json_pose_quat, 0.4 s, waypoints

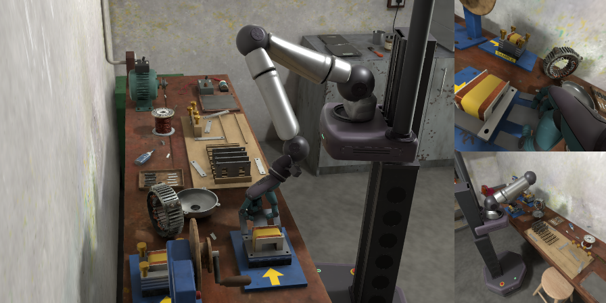R 347 293 62, -5 24 -97, 98 19 0, 21, tips 18 22 107, 18 71 109, 6 45 64, -10 43 57, -21 41 52. Base. Camera 387 1650 994, 4 -89 -46, -100 -5 2
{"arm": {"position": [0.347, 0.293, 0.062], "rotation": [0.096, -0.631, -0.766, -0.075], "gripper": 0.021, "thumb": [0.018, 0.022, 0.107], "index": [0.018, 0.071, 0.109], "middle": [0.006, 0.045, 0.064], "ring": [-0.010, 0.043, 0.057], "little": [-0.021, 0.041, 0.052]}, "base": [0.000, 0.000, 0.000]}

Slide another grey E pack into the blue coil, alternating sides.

{"arm": {"position": [0.344, 0.307, 0.087], "rotation": [0.096, -0.624, -0.772, -0.074], "gripper": 0.006, "thumb": [0.019, 0.043, 0.098], "index": [0.021, 0.051, 0.098], "middle": [0.006, 0.045, 0.063], "ring": [-0.011, 0.043, 0.056], "little": [-0.021, 0.042, 0.051]}}
